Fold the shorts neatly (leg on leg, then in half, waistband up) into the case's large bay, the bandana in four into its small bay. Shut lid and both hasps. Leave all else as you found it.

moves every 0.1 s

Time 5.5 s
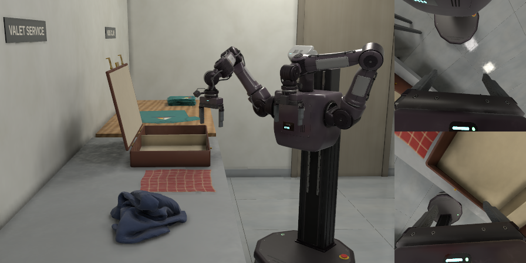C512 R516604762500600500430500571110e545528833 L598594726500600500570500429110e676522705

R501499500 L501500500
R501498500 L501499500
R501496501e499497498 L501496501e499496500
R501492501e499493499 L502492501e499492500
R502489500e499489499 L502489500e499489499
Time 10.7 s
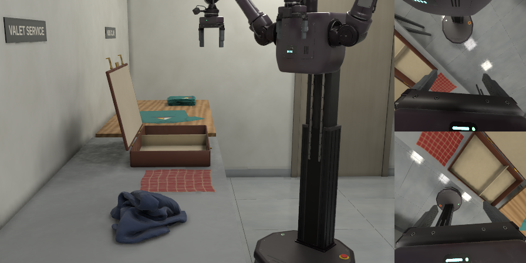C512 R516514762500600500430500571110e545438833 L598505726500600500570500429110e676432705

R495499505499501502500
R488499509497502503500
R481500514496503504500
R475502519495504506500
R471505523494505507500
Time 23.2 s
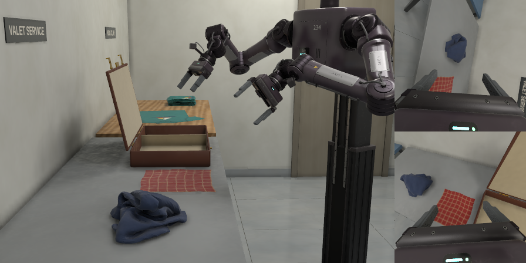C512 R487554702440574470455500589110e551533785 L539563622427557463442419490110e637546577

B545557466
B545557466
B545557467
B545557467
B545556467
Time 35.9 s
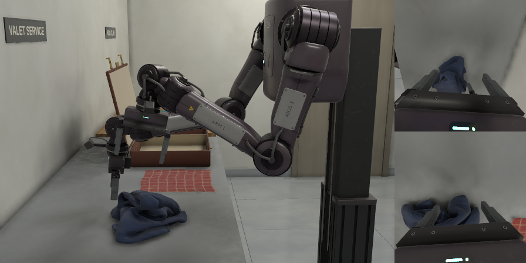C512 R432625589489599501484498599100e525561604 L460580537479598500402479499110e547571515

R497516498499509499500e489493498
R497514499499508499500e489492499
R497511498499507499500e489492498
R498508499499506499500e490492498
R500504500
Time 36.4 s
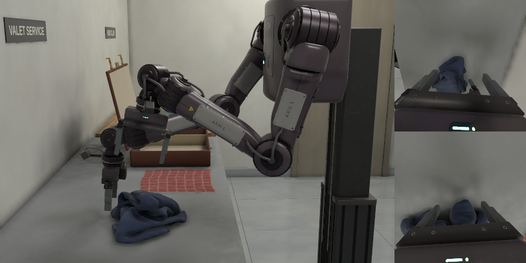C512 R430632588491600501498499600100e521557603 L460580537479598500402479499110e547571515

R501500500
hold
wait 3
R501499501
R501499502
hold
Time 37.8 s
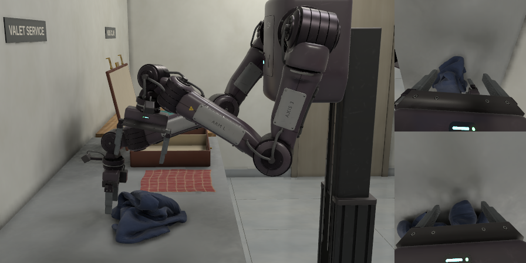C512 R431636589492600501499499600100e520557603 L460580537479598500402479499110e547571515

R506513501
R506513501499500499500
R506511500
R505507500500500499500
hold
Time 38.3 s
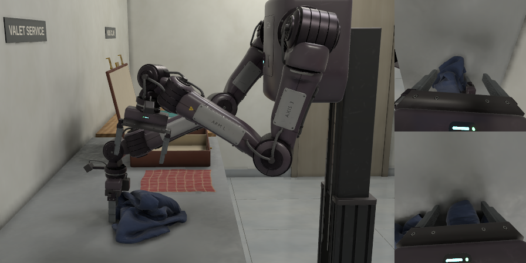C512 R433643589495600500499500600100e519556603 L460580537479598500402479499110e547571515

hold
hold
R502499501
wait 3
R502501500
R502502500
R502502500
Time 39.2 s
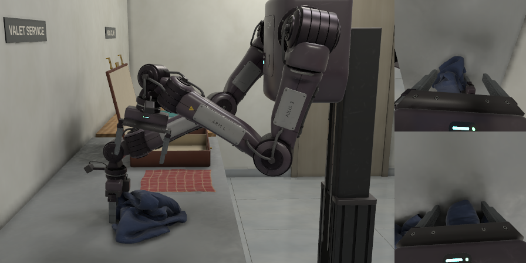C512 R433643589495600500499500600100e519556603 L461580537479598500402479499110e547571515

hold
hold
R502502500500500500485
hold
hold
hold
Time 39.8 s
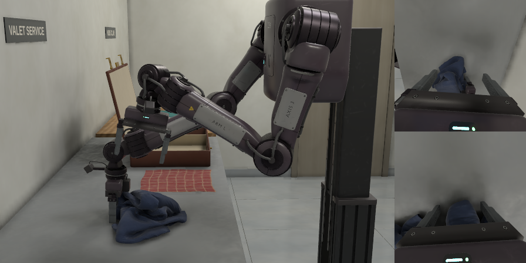C512 R433643589495600500499500600089e519556603 L460580537479598500402479499110e547571515

hold
hold
R502502502500500500485
hold
hold
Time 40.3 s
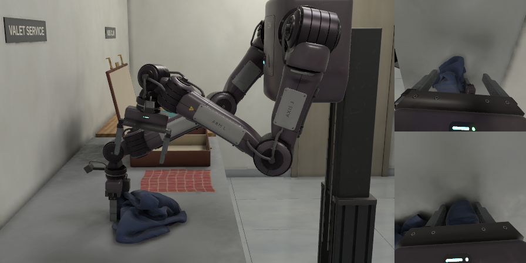C512 R433643589495600500499500600070e518556603 L460580537479598500402479499110e547571515

hold
R502501500500500500485
hold
hold
hold
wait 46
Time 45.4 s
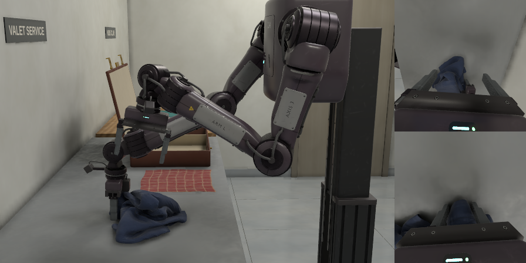C512 R433643589495600500499500600055e519556603 L460580537479598500402479499110e547571515

R502501500500500501490
R502501500500500501490
R502501500500500500490
hold
R502501501500500500493
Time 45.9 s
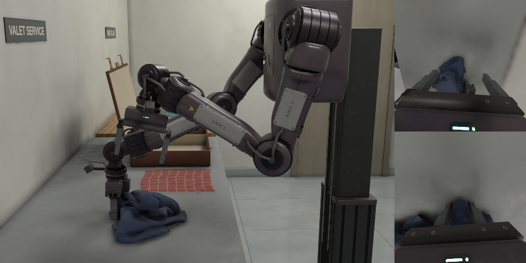C512 R433643588495600500499500600046e519556603 L460580537479598500402479499110e547571515

hold
hold
hold
R502501502500500500490
hold
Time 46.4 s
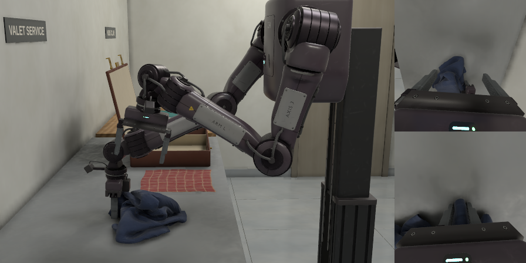C512 R433643589495600500499500600031e519556603 L460580537479598500402479499110e547571515

hold
R502501499500500500497
R502501499500500500490
R502501500
R502501501500500500497
hold
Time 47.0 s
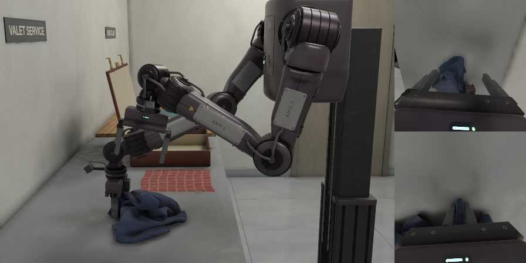C512 R433643589495600500499500600020e519556603 L460580537479598500402479499110e547571515

R502501501500500500490
hold
R502500500500500500494
R502500500500500500494
hold
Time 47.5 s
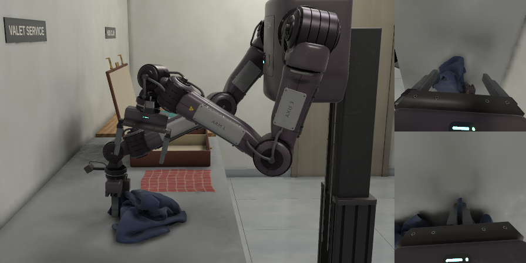C512 R433643589495600500499500600008e519556603 L460580537479598500402479499110e547571515

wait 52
L500501498500500501500
L498503495500500503500
L496505492500500505500
L495507489500500507500e509503485
L494508486500500510500e513503480
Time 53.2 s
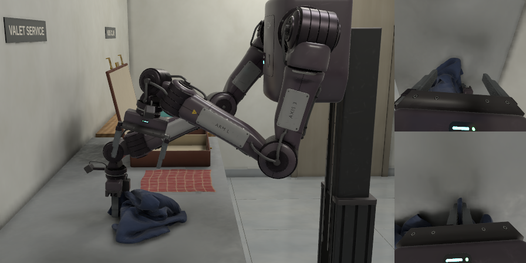C512 R433643589496600500499500600008e519556603 L458583533472596500404472499110e550572511

L493507483500500512500e516503479
L493506481499501513500e519502477
L493505480499502515500e521501473
L493502480499503517500
L494498481498505518500
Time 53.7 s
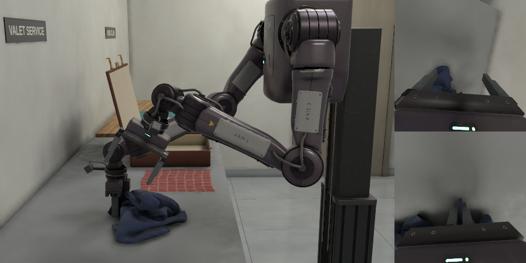C512 R433643589495600500499500600008e519556603 L454586523447585500415448503110e563573496

L495494484497507519500
L496492486498508520500e526490467
L497492486499509519500e526489472
L498492486500510518500e525489478
L499493486501510517500e524488483
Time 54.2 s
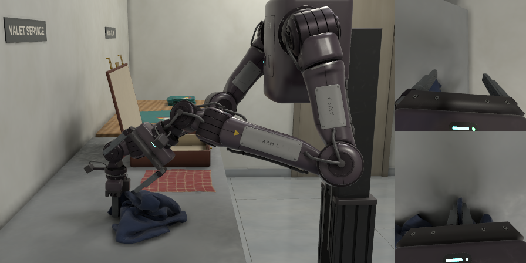C512 R434643589495600500499500600008e519556603 L451582514422561508440422516110e578568480

L502495487502511515500
L506496488502512513500
L510495490503512512500
L514493492504513511500e519487489
L518492494505514510500e518487490
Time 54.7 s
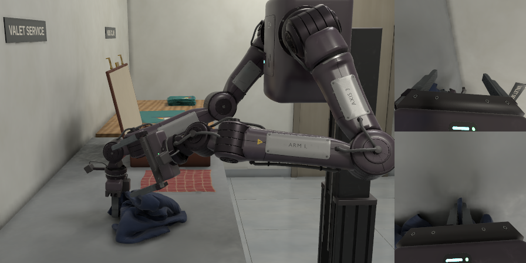C512 R434643589495600500499500600008e519555603 L455579507413540530466409522110e591560472

L522491496506513509500e516486489
L524490498506513507500e515486489
L524489499506513506500e512487490
L524489499506512505500
L524489499506511504500
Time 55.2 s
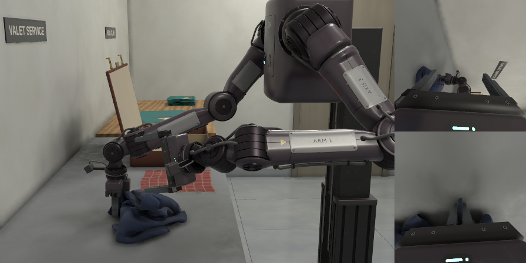C512 R434643589495600500499500600008e518555603 L468574505419524554483403517110e600552467

L522490499505510503500
L520491499505509503500
L517491500505508502500
L513492500503506501500
L510495500502504501500
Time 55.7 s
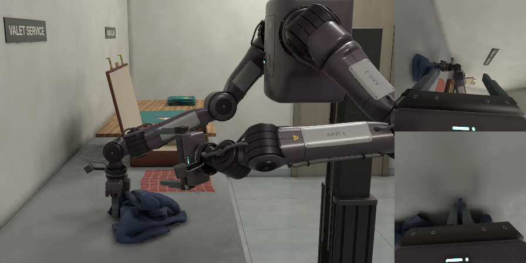C512 R434643589495600500499500600008e518555603 L478570504428515568489401511110e603547463

L506497501
L503498501
hold
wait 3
L500499502
L500499503
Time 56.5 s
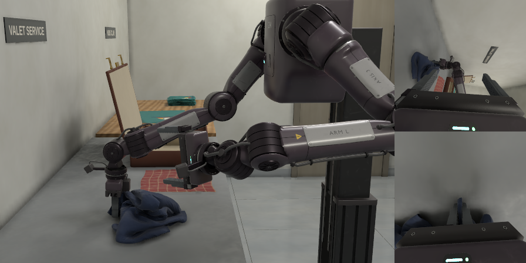C512 R434643589495600500499500600008e518555603 L479569504429514569490401510110e604546463

hold
hold
hold
R501495500500500502500
R502489499500500503500
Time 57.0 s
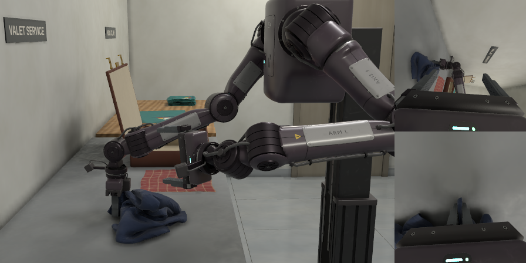C512 R434642588494600500499500600008e520556603 L479569504429514569490401510110e604546463

R503483497500500504500e515513505
R503479496500500505500e517514508
R503477497500500506500e516512508
R502475496500500506500e514509506
R503473495500500506500
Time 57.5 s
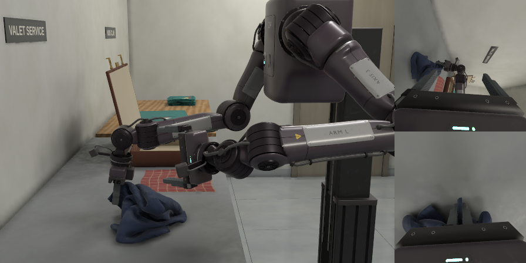C512 R435630586483599501499499600008e529564607 L479569504429514569490401510110e604546463

R503471495499500507500
R503470495499500507500
R503470496500500507500
R503470495500500507500
R502470496500500507500
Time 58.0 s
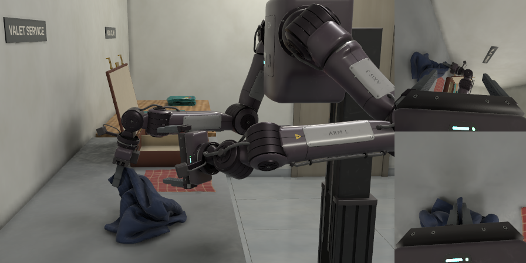C512 R436614582470595500499500600008e536568611 L479569504429514569490401510110e604546463

R502470497500500507500
R502471497500500507500
R502473497500500507500
R502473498500500506500
R502473498500500506500
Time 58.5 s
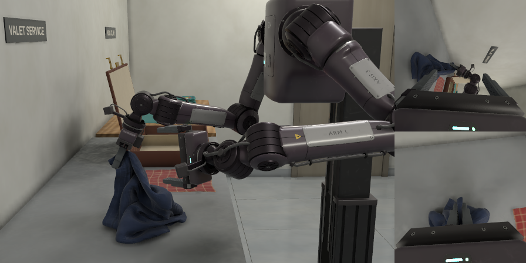C512 R436598580457590500499500600008e537569617 L479569504429514569490401510110e604546463

R502472497500500507500
R502473498500500507500
R502472498500500507500
R502471498500500507500
R502471498500500508500
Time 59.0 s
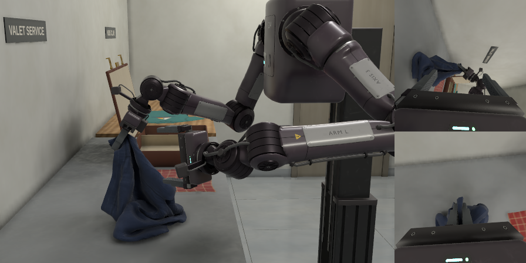C512 R437583579445584500499499600008e535568625 L479569504429514569490401510110e604546463

R503472498499500508500
R503471498499500507500
R502471498500500507500
R502471499500500508500
R502472499500500508500
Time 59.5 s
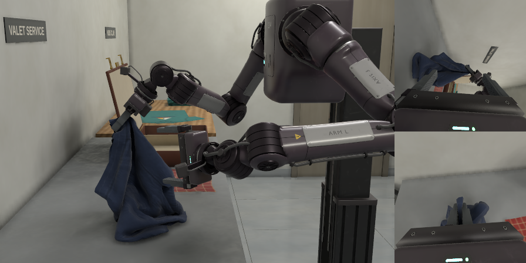C512 R438568577433574500499500600008e529563634 L479569504429514569490401510110e604546463

R502471499500500507500
R502471500500500507500
R503472500500500508500
R502472500500500508500
R502472500499500508500
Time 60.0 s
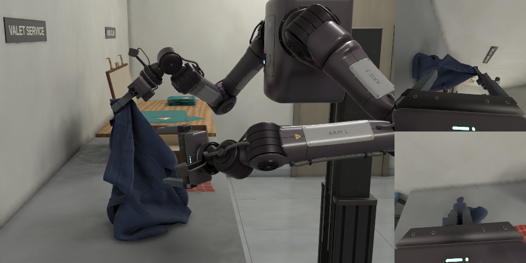C512 R438554576424565500500499600008e521555643 L479569504429514569490401510110e604546463

R502472501499500508500
R502471501500500508500
R502469501500500508500
R502469501500500508500
R502469501500500509500
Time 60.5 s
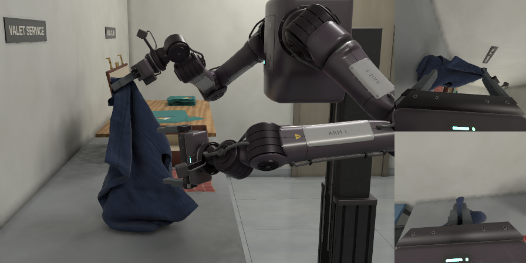C512 R438536576413550500500500600008e513545650 L479569504429514569490401510110e604546463

R503468501500500509500
R503468501500500509500
R502468501500499509500
R502469501500499509500
R503471501499500509500
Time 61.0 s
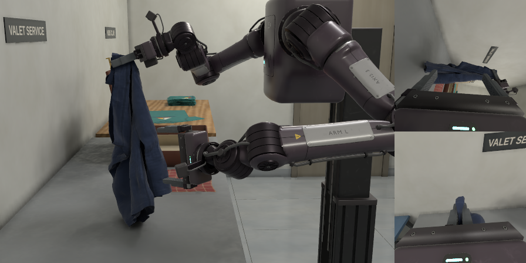C512 R438519576406534499499499600008e507531656 L479569504429514569490401510110e604546463

R503473501499500509500
R502474501500500508500
R502476500500500507500
R503479501500500506500
R503483501500500505500
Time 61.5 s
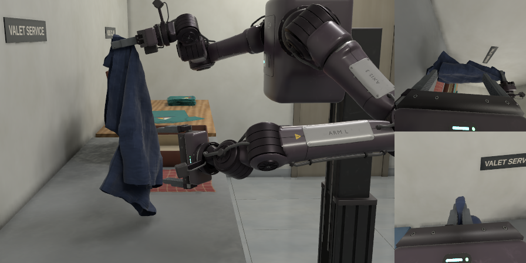C512 R439507576402520499499500600008e504519660 L479569504429514569490401510110e604546463

R502486501500500504500
R502492501
hold
hold
hold
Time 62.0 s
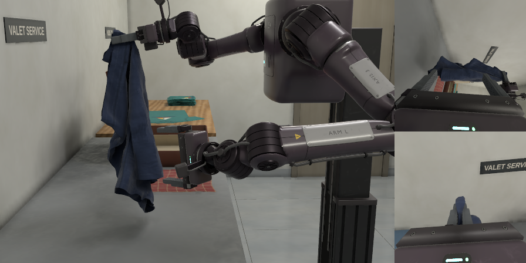C512 R439504576402518499499500600008e503516660 L479569504429514569490401510110e604546463

hold
hold
R502500501
hold
hold
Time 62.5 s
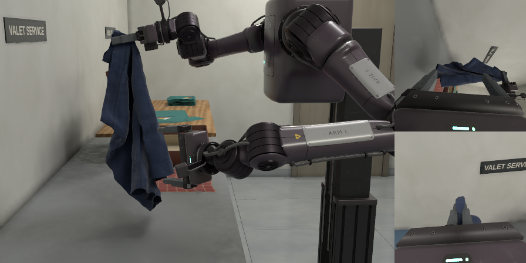C512 R439504576402518499499500600008e504516660 L479569504429514569490401510110e604546463

hold
hold
hold
hold
hold
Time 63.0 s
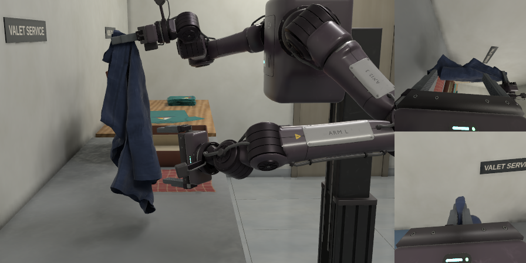C512 R439504576402518499499500600008e504516660 L479569504429514569490401510110e604546463

hold
hold
hold
hold
hold
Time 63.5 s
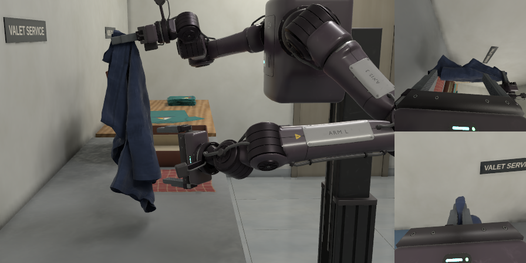C512 R439504576402518499499500600008e504516660 L479569504429514569490401510110e604546463

hold
hold
hold
hold
hold
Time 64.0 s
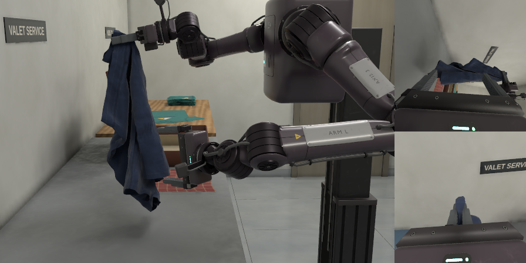C512 R439504576402518499499500600008e504516660 L479569504429514569490401510110e604546463

hold
hold
hold
hold
hold
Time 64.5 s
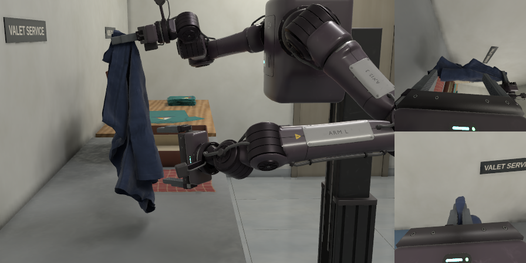C512 R439504576402518499499500600008e504516660 L479569504429514569490401510110e604546463

hold
hold
hold
hold
hold
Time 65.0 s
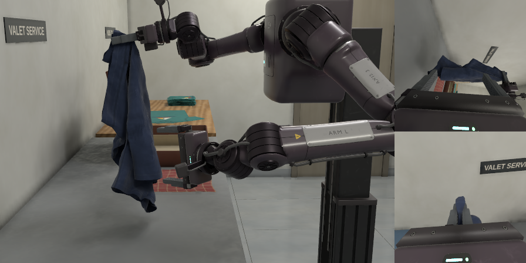C512 R439504576402518499499500600008e504516660 L479569504429514569490401510110e604546463

hold
hold
hold
hold
hold
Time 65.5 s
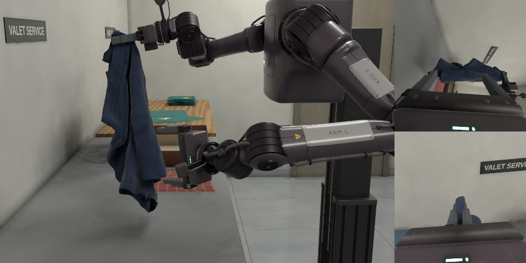C512 R439504576402518499499500600008e504516660 L479569504429514569490401510110e604546463

hold
hold
hold
hold
hold
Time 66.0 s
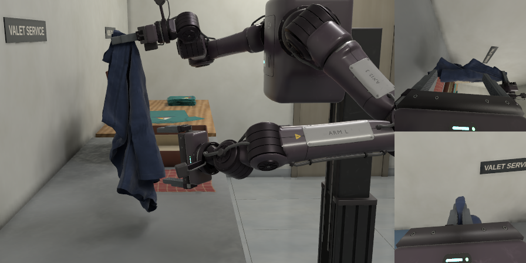C512 R439504576402518499499500600008e504516660 L479569504429514569490401510110e604546463

hold
hold
hold
hold
hold
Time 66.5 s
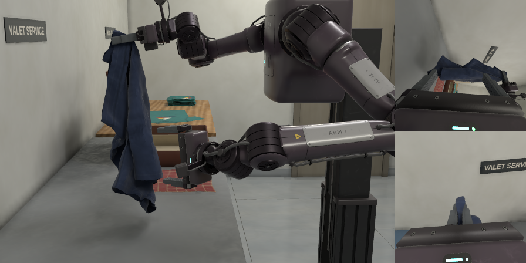C512 R439504576402518499499500600008e504516660 L479569504429514569490401510110e604546463

hold
hold
hold
hold
hold
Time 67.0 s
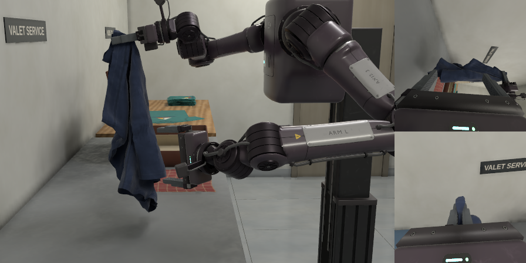C512 R439504576402518499499500600008e504516660 L479569504429514569490401510110e604546463

hold
hold
hold
hold
Re502507501
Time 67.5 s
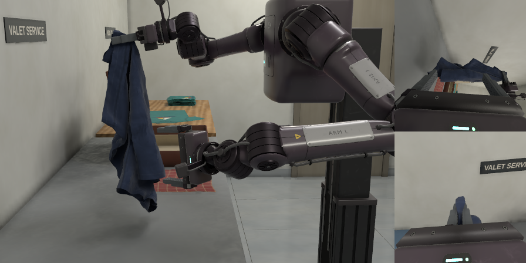C512 R439504576402518499499499600008e504516660 L479569504429514569490401510110e604546463

Re505512502
Re505514502
Re505514501
R502499501e504514499
Re503513498
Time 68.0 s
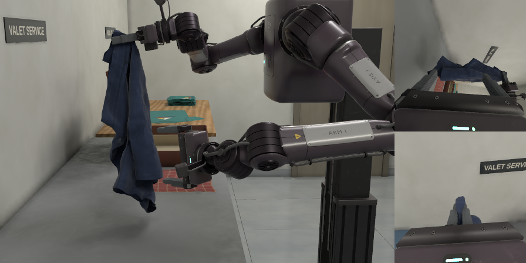C512 R439504576402518500499499600008e506521661 L479569504429514569490401510110e604546463

Re503513497
Re503513496 L501499501500500500470
R502499501500499500500 L502499501501500499500
R502499500500497500500 L502499502502500498500
R502500500500495500500 L502498504503501496500
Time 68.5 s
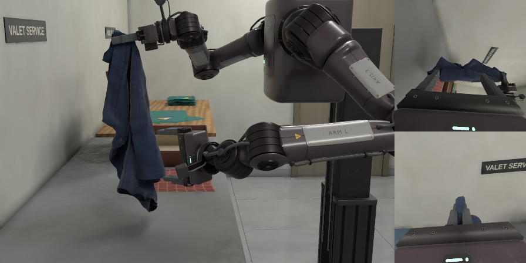C512 R439504576402518496496500600008e508527660 L479569505430514570488401508092e604546463

R502500500500494500500 L502498504503501495500
R502499499500493500500 L503498504504500495500
R502499499500492500500 L503498505505500495500
R502499499499492500500 L503498505505500494500
R502499498499491500500e517533487 L503497505505500493500
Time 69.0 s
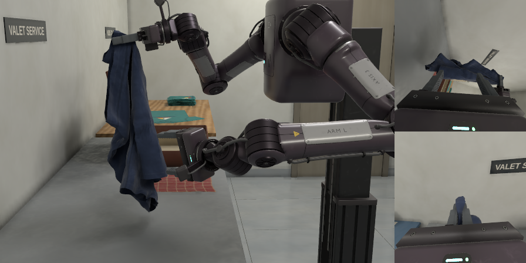C512 R439505575403518482482500598008e515540659 L480568507432516571477403499080e603547463

R502499498500490500500 L504497505505501492500
R502500499500490500500 L504498506506501492500
R502500499500489501500 L503498506506500492500
R502499499500489501500e513526465 L504497506507500492500
R502499499500489500500 L504497506507501491500
